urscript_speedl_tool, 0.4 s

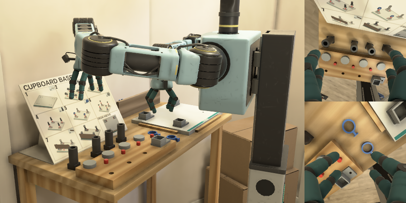R 37 406 1358, 0 100 0, 96 0 29, 52, tips 19 -34 131, 19 34 131, -19 34 131, -19 -34 131. L -229 304 1217, 0 100 0, 38 0 92, 112, tips 19 66 131, 19 -66 131, -19 -66 131, -19 66 131. Base. Camera 512, 0 27 96, 100 0 0

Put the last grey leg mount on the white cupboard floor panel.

speedl(in_tool([-0.188, -0.106, 0.046, 0.00, 0.01, -1.14]), a=5) # right
rq_move(136) # right
set_thumb([0.000, 0.000, 0.000]) # right
set_index([0.000, 0.000, 0.000]) # right
set_middle([0.000, 0.000, 0.000]) # right
set_ring([0.000, 0.000, 0.000]) # right
speedl(in_tool([0.000, -0.003, 0.000, 0.00, 0.00, 0.00]), a=5) # left
rq_move(0) # left
set_thumb([0.000, 0.000, 0.000]) # left
set_index([0.000, 0.000, 0.000]) # left
set_middle([0.000, 0.000, 0.000]) # left
set_ring([0.000, 0.000, 0.000]) # left
set_base([0.000, 0.000, 0.000])
